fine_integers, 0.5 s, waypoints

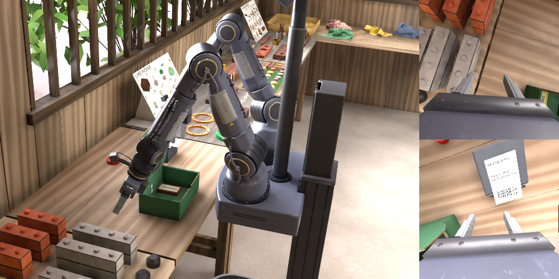R 420 -208 134, 8 -1 -100, -24 -97 0, 65. L 423 343 138, 43 7 -90, 16 -99 0, 66. Base. Camera -181 1630 1030, 22 -88 -42, -96 -27 6
42006,-20801,13406,31110,-3779,1276,6471,42293,34293,13804,-30176,-2434,-6943,6615,0,0,0

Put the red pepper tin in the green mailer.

60543,-16400,12589,30739,-5657,1220,6472,42279,34302,13798,-30173,-2436,-6966,6615,1,0,-2
